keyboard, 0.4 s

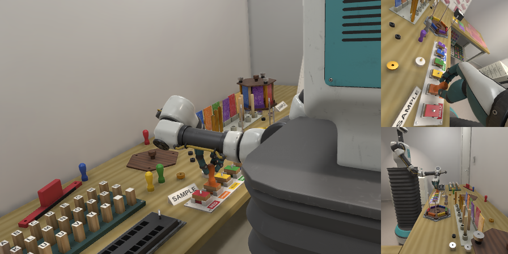R 10 465 1008, -1 100 1, 77 0 63, 15, tips 14 31 124, 24 61 125, 6 61 125, -10 43 56, -22 42 51. Base. Camera 546, -3 32 95, 99 10 0

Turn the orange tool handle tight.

> r1 e20 x14
